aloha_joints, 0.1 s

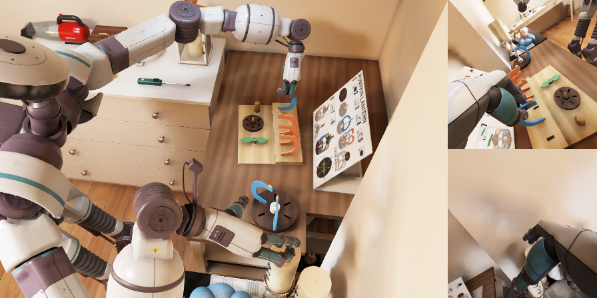R joints 68 48 -12 136 45 -106 104, 636 -256 525, 53 53 -66, 69 -72 -2, 119, tips 21 -14 152, 30 130 154, 6 130 155. L joints 106 51 -102 46 135 -85 -102, 778 529 171, -1 1 -100, 2 100 1, 1, tips 21 -46 153, 34 -67 155, 9 -68 155. Torso joints 502. Base. Camera 574 -627 1253, -4 62 -79, 100 3 -3
[1.858, 0.896, -1.777, 0.811, 2.349, -1.476, -1.788, 0.01, 0.021, -0.046, 0.153, 0.034, -0.067, 0.155, 0.009, -0.068, 0.155, 1.188, 0.832, -0.201, 2.370, 0.779, -1.847, 1.809, 1.00, 0.021, -0.014, 0.152, 0.030, 0.130, 0.154, 0.006, 0.130, 0.155, 0.502, 0.000, 0.000, 0.000]

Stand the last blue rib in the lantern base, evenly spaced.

[1.938, 0.925, -1.777, 0.892, 2.334, -1.492, -1.689, 0.00, 0.022, -0.058, 0.149, 0.032, -0.060, 0.153, 0.008, -0.063, 0.152, 1.184, 0.832, -0.201, 2.369, 0.777, -1.845, 1.809, 1.00, 0.021, -0.014, 0.152, 0.030, 0.130, 0.154, 0.006, 0.130, 0.155, 0.503, 0.000, 0.000, 0.000]
